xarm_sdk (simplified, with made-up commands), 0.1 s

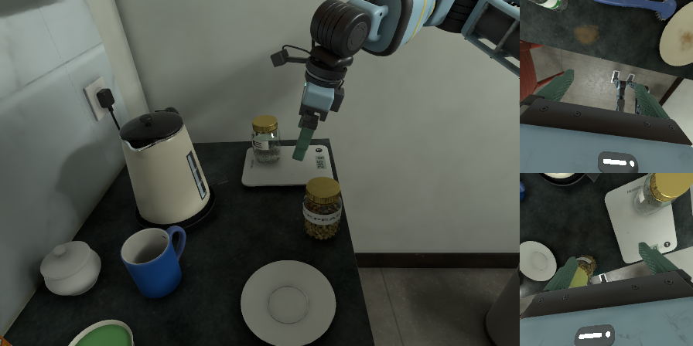R 506 -384 161, 28 -4 -96, -12 -99 1, 110. L 439 347 240, 0 0 -100, 0 -100 0, 110. Camera 530 163 480, 10 -80 -59, -99 -6 -8
right.set_servo_cartesian([506.5, -383.6, 161.2, 179.5, -16.6, -7.0])
right.set_gripper_position(847)
left.set_servo_cartesian([439.2, 346.5, 239.8, -180.0, 0.0, 0.0])
left.set_gripper_position(850)

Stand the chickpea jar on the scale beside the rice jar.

right.set_servo_cartesian([478.0, -336.4, 159.6, 179.8, -16.6, -5.0])
left.set_servo_cartesian([439.3, 346.4, 240.0, -180.0, 0.0, 0.0])
